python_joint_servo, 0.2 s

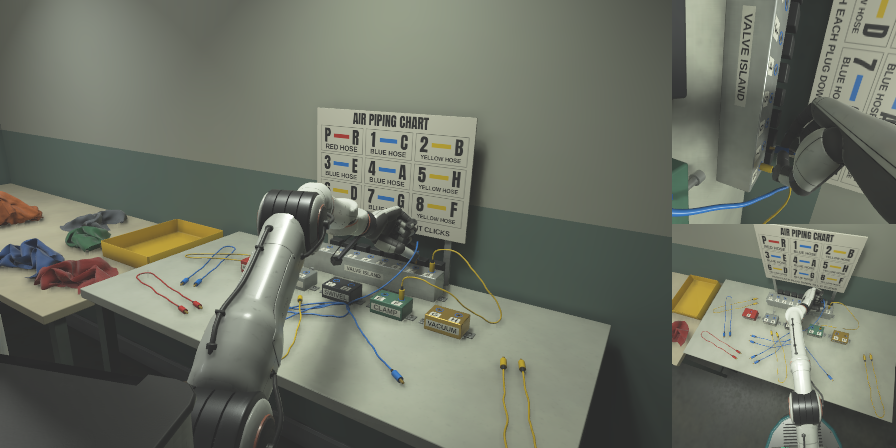R joints -1 57 54 -91 44 14, 947 -171 110, 15 -85 -50, 99 16 3, 0, tips 25 52 155, 26 79 157, 9 65 88, -14 61 79, -31 60 72. Torso joints 471. Base. Camera -350 -231 596, 93 21 -30, 23 -97 1
arm.servo_j([-0.023, 0.989, 0.935, -1.587, 0.768, 0.242])
arm.gripper.move(0.000)
arm.move_thumb(0.025, 0.052, 0.155)
arm.move_index(0.026, 0.079, 0.157)
arm.move_middle(0.009, 0.065, 0.088)
arm.move_ring(-0.014, 0.061, 0.079)
arm.move_little(-0.031, 0.060, 0.072)
torso.move(0.471)
base.move(0.000, 0.000, 0.000)

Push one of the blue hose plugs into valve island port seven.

arm.servo_j([-0.022, 1.000, 0.944, -1.621, 0.762, 0.286])
arm.move_thumb(0.026, 0.063, 0.150)
arm.move_index(0.028, 0.069, 0.151)
arm.move_middle(0.009, 0.064, 0.089)
arm.move_ring(-0.015, 0.061, 0.079)
arm.move_little(-0.031, 0.059, 0.072)
